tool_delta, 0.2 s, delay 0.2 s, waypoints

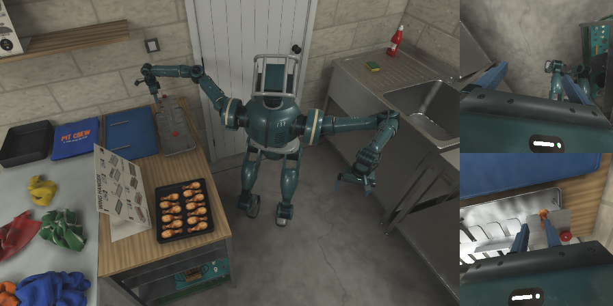R -525 994 1408, 1 100 -1, -35 1 94, 31. L 464 971 655, 0 100 0, -95 0 30, 110. Base. Camera 1998, -4 73 68, 100 6 0

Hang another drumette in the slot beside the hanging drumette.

R499499499500500500500 L500499501500500500500 B497548574
